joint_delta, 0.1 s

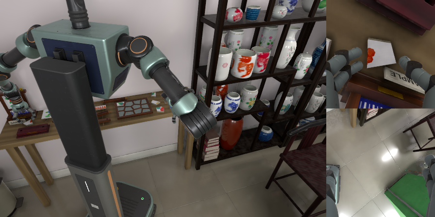R joints -52 52 140 0 -71 127, 273 -381 208, 40 -28 -87, 9 -94 34, 126, tips 0 -75 146, 12 74 147, -12 74 147. L joints -38 59 53 94 -43 -79, 109 696 38, 0 0 -100, -87 50 0, 56, tips 0 37 145, 12 -36 147, -12 -35 147. Torso joints 902. Base. Camera -600 -559 946, 75 27 -60, 34 -94 0

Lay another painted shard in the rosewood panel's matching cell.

L561465444464482470496t500496500i500504500m500505500 B500500500
